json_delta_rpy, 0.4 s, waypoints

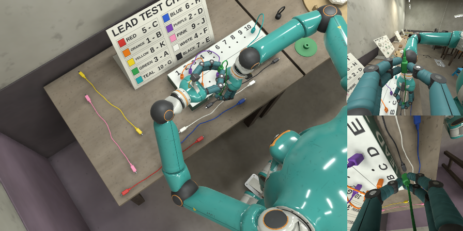R 455 -90 101, 14 34 -93, -88 48 4, 2, tips 0 -11 145, 12 12 147, -12 4 145. L 464 -46 371, -17 -97 -14, -98 17 0, 9, tips 0 12 144, 12 -14 146, -12 -14 147. Base. Camera 267 413 1351, 21 -24 -95, -77 -63 0

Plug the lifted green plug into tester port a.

{"right": {"position": {"x": 5.6, "y": -2.4, "z": 10.4}, "rotation": {"roll": -0.3, "pitch": 0.4, "yaw": 0.0}, "grip": 0.00, "thumb": {"thumb_x": 0.0, "thumb_y": 9.5, "thumb_z": -3.5}, "index": {"index_x": 0.0, "index_y": -13.1, "index_z": -5.1}, "middle": {"middle_x": 0.0, "middle_y": -3.3, "middle_z": -1.9}}, "left": {"position": {"x": 5.4, "y": 4.0, "z": -8.5}, "rotation": {"roll": -0.3, "pitch": 0.4, "yaw": 2.0}, "grip": 0.00, "thumb": {"thumb_x": 0.0, "thumb_y": -8.7, "thumb_z": -3.8}, "index": {"index_x": 0.0, "index_y": 8.0, "index_z": -2.9}, "middle": {"middle_x": 0.0, "middle_y": 5.3, "middle_z": -1.6}}, "base": {"forward": 0.0, "left": -0.1, "turn_left": 0.0}}
